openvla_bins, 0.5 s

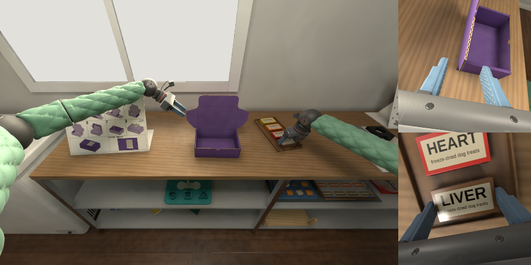R 508 52 903, -5 57 82, 98 -13 14, 89. L -87 -113 852, 77 51 39, -1 62 -78, 50. Base. Head 0 40. Camera 1479, 0 -76 -65

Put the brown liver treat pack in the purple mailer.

68 95 93 129 132 131 202 128 128 128 128 128 128 116 128 128 128 128 128
